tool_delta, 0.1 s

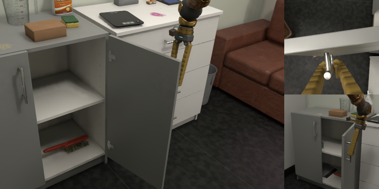R 190 675 1225, -11 97 -20, -79 4 61, 11. Camera 1392, 3 52 85, 100 -7 0

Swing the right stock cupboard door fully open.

R499501499500500500540
